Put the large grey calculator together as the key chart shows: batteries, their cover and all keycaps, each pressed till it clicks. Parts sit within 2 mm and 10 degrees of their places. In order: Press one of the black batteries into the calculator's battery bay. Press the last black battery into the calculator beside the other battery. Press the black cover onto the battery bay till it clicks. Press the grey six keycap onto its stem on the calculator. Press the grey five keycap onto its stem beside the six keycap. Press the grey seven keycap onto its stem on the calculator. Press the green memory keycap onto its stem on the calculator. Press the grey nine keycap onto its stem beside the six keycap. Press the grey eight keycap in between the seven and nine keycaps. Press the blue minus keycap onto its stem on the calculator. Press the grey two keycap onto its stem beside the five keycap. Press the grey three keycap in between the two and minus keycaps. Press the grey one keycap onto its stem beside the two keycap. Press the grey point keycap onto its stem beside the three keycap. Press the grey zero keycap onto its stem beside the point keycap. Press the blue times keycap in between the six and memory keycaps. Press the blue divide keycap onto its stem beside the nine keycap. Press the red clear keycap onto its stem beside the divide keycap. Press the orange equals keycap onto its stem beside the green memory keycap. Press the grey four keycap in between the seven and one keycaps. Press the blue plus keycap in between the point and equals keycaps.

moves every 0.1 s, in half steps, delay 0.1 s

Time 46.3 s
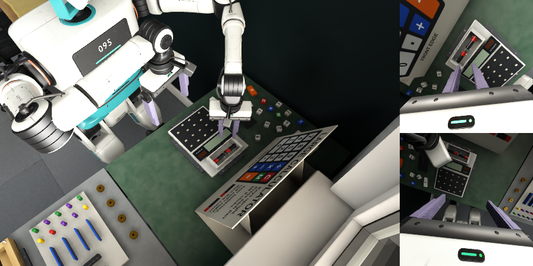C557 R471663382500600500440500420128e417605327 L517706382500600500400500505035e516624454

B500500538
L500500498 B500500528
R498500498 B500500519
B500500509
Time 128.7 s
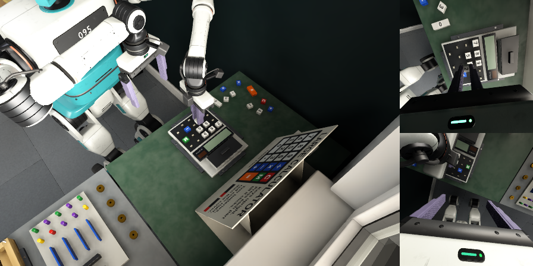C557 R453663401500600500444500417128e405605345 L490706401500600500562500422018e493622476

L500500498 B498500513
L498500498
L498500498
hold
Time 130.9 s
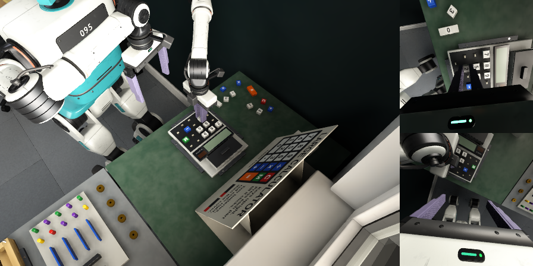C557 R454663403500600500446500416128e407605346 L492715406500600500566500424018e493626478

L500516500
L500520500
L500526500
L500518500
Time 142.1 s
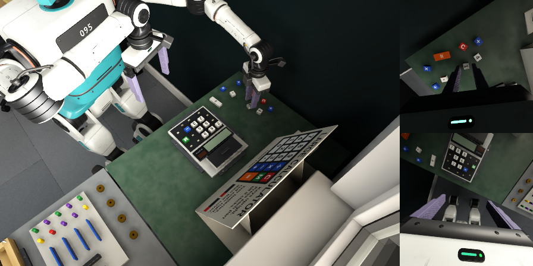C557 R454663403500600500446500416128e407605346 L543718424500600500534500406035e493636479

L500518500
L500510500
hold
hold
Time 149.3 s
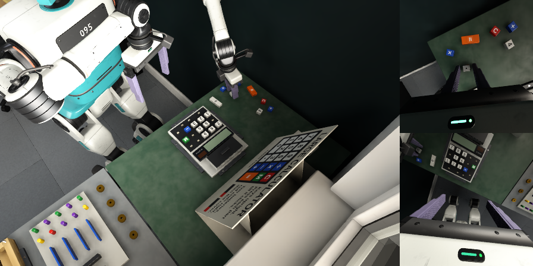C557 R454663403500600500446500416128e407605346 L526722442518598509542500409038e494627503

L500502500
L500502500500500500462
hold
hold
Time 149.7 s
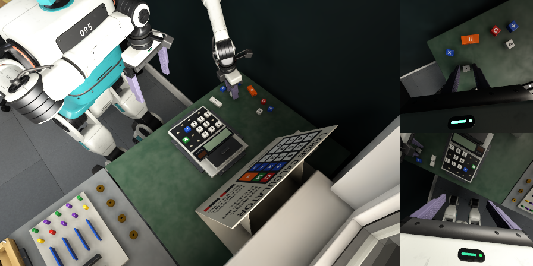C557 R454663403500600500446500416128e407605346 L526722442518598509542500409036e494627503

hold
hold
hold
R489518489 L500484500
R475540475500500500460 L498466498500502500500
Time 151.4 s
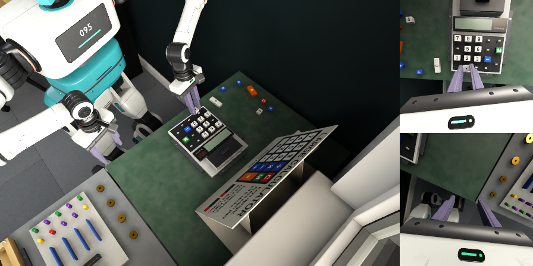C557 R413702363501600500447501415070e354628316 L485709410515598487434501425021e494620487

R500510500 L485508487
L496506496
L500504500500500502500
hold
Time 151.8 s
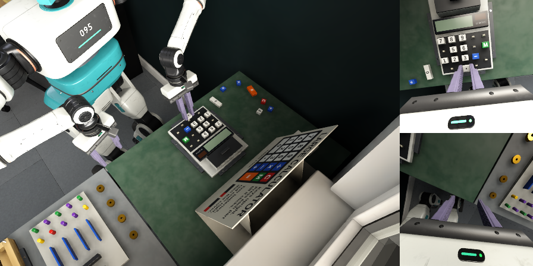C557 R413705362500600500447500415070e353629316 L480711406513598485424500434021e493622484

L502500500500500500500
hold
L500502500
L500510500
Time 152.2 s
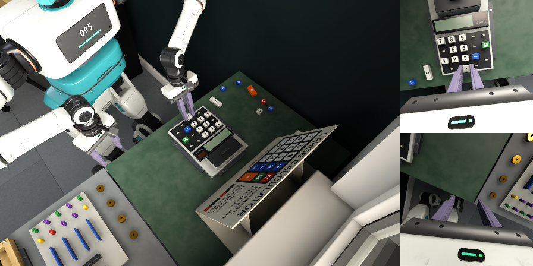C557 R413705362500600500447500415070e354629316 L480711406513598485424500435021e493622484

L500520500
L500522500
L500518500
L500516500
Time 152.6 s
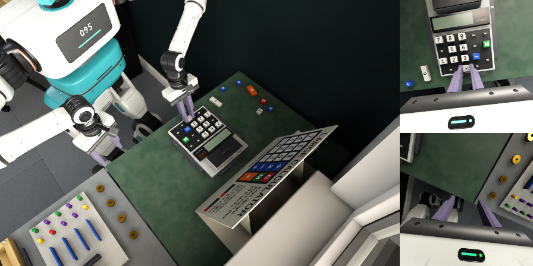C557 R413705362500600500447500415070e354629316 L480715406513598485424500435021e494624483

L500516500e498504492
L502522500e498504492
L502528498
L502520500
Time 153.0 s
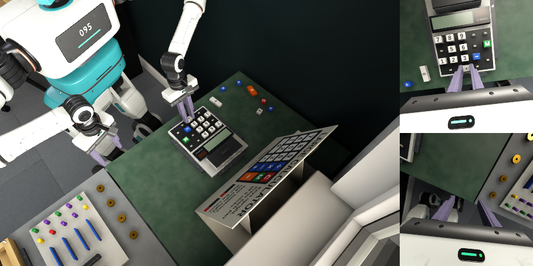C557 R412704363501600500447500415070e354629316 L480716406514598485424500435021e493624483

L500512500
hold
L500510500
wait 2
L502508498
L504506496
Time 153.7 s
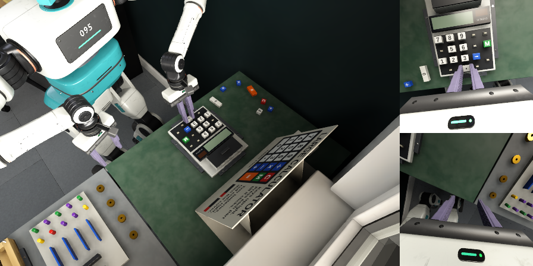C557 R413705362500600500447500415070e353630316 L480716406513598485424500435021e493624483

L504504500
L502504504
L498504502
L496504498
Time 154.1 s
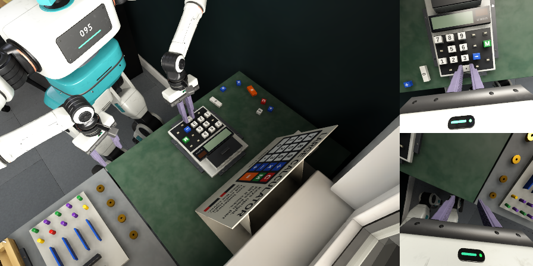C557 R413705362500600500447500415070e353630316 L480716406513598485424500435021e493624483

L498506498
R500500500 L502512498
L502518498
L502524498
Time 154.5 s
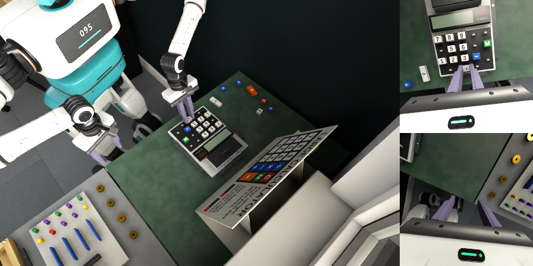C557 R413704362501600500447500415070e353629316 L480716406513598485424500435021e493624483

L502516500
L500506500
hold
L500504500
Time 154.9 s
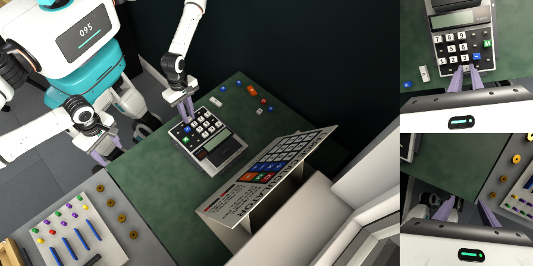C557 R413705362500600500447500415070e353630316 L480717406513598485424500435021e493624483

hold
hold
L500504500500500500510
L500504500500500500505
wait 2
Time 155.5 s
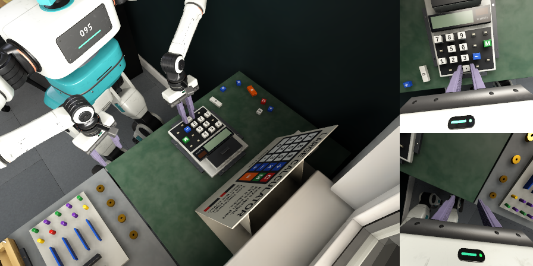C557 R413705362500600500447500415070e353629316 L480717406513598485424500435031e493624483

L500494498
L500480498
L502468502
L506462504
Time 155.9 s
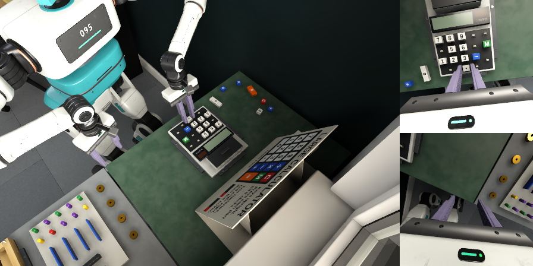C557 R413705362500600500447500415070e353629316 L480713406513598485424500435026e493623484

L517468515504500502509
L534484532506498506500
L557494551508496508500
L576500570511496511500e503502556
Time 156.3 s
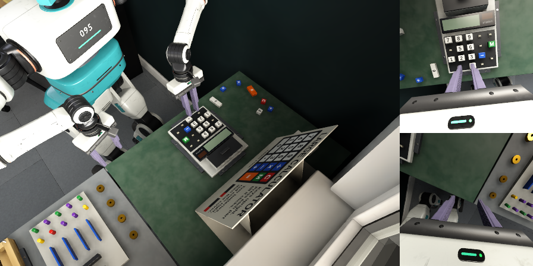C557 R413705362500600500447500415070e353629316 L486709411510599488425500434026e494621488

L582506576513494513500e501504554
L580512574513494511500e500508542
L565518562512496509500
L544522540508498506500
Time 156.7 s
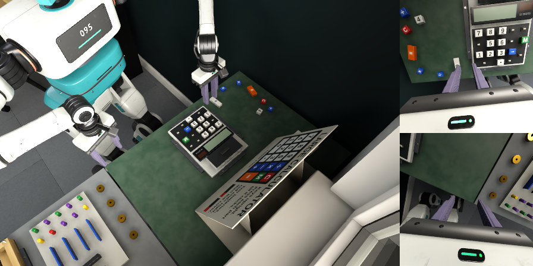C557 R413705362500600500447500415070e353629316 L503711427502600497428500431035e494622500

L523520521
L508516506
L502510500
hold
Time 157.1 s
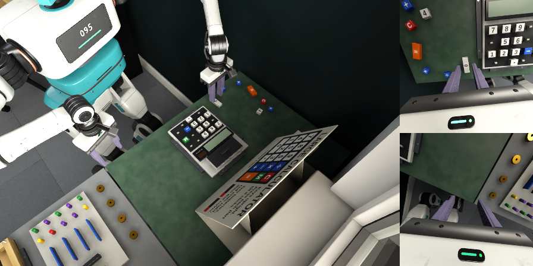C557 R413705362500600500447500415070e353629316 L508714431500600500428500431035e494625502

L500500500
hold
hold
L500514500
L500528502500502500500
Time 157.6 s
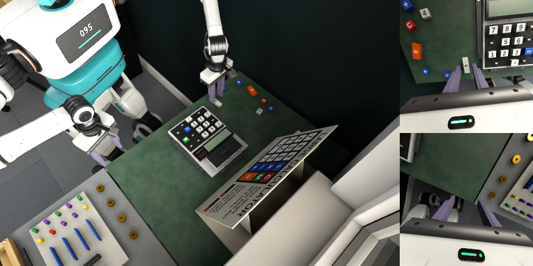C557 R413705362500600500447500415070e354629316 L508715431500600500428500431035e494625502

L500532502
L500528500
L500520500
L500510500
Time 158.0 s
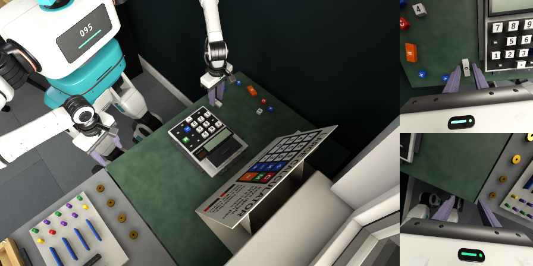C557 R413705362500600500447500415070e354629316 L508721431500600500427500431035e495628501

hold
L500500500
L500500500500500500465
hold
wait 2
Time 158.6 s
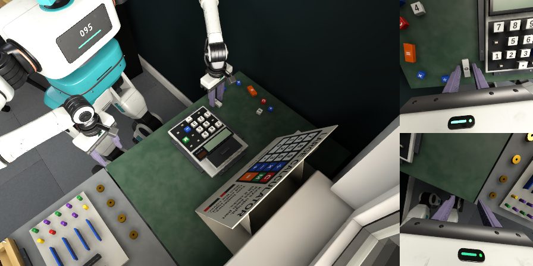C557 R413705362500600500447500415070e354629316 L508722431500600500427500431029e495628501

hold
hold
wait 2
L500484500
L500468500500502500500
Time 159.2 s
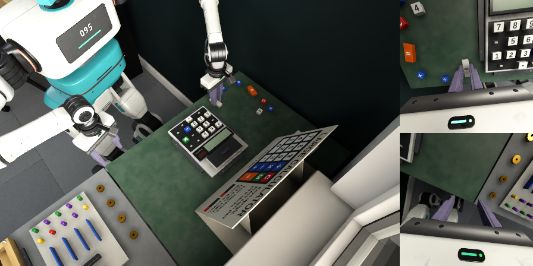C557 R413705362500600500447500415070e354629316 L508722431500600500427500431018e495628501

L496454498500510500500
L490450493502522500500
L485456485502540500500
L477470477500558500500e499480484
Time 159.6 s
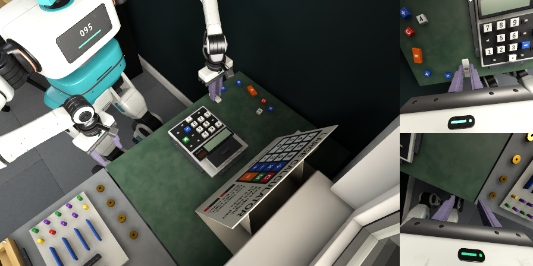C557 R413705362500600500447500415070e354629316 L506712430501600500419500441018e494624502

L471486472500572500500
L469496472500578500500
L469500472500578502500
L470500470500578502500
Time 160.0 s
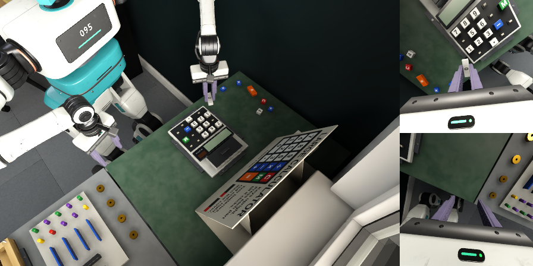C557 R413705362500600500447500415070e354629316 L500709424500600500400500492018e494622498

L470502470500580500500
L469502472500580500500
L471502474500574500500
L475504477500566500500e497496474
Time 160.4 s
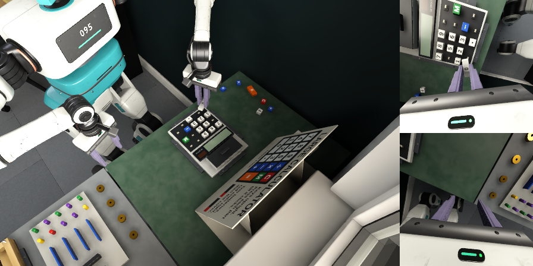C557 R413705362500600500447500415070e354629316 L493709418500600500414500551018e494624492

L481508483498548500500e499502484
L489510489500530500500e500508492
L496510496500514502500e500506494
L500508498
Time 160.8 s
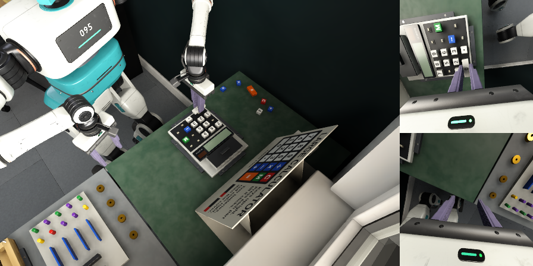C557 R413704362500600500447500415070e354629316 L490711415500600500434500575018e494624488

hold
hold
L500500500500500498500
hold
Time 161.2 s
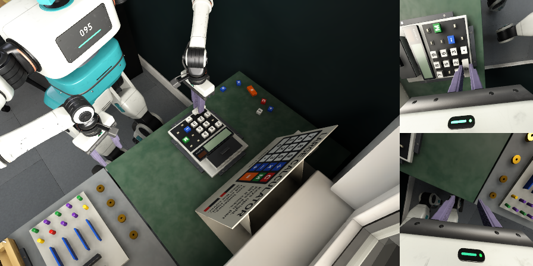C557 R413705362500600500447500415070e354629316 L490712415500600500435500576018e494625487

hold
L500512500
L500522500
L500522500
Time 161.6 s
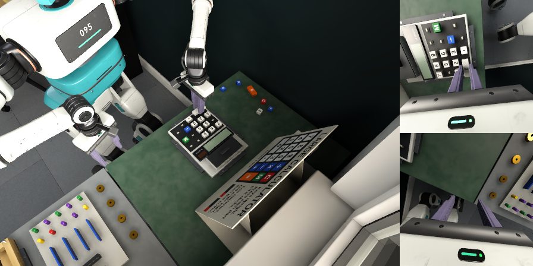C557 R413705362500600500447500415070e354629316 L490713415500600500435500576018e494625487

L500516500
L500516500
L500518500
L500520500
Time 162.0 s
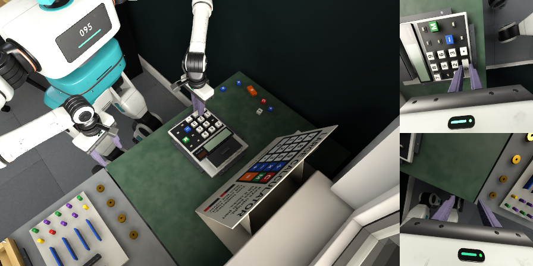C557 R413704362500600500447500415070e354629316 L490717415500600500435500576018e494627486

L500526500
L500518500
L500508500
L500506500
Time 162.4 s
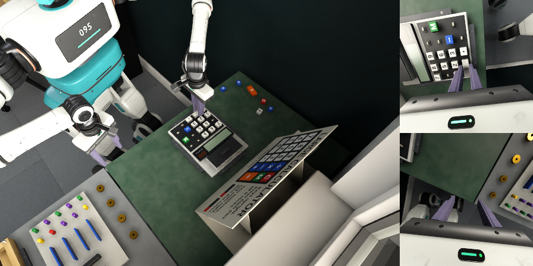C557 R413705362500600500447500415070e354629316 L490717415500600500435500576018e494628486

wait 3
L500506500500500500510
L500506500500500500505
hold
hold
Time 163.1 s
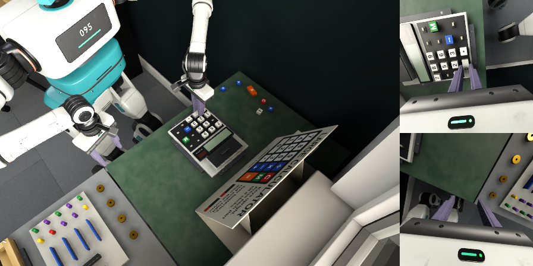C557 R413705362500600500447500415070e354629316 L490717415500600500435500576018e494628486

hold
hold
L500504500
L500494500
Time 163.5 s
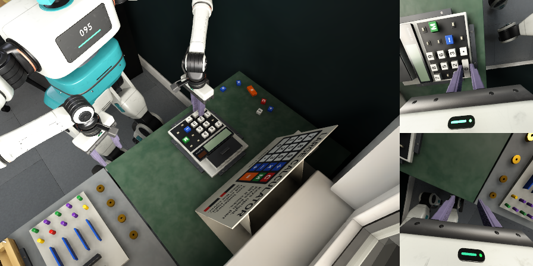C557 R413705362500600500447500415070e354629316 L489717415500600500435500576023e494628487

L502476500
L504462502500498500500
L508460506500496500512
L523474523502486498500
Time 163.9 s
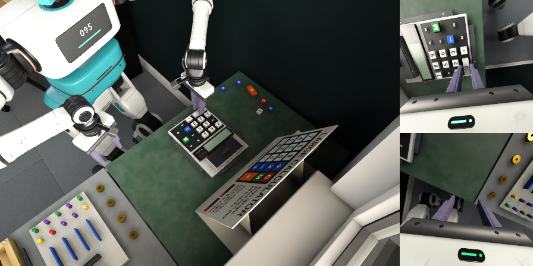C557 R413705362500600500447500415070e354629316 L490712415500600500434500575023e494625487

L544488542504474496500
L563498561506464494500
L576500572508456494500e500492542
L582500578510450495500e498492540
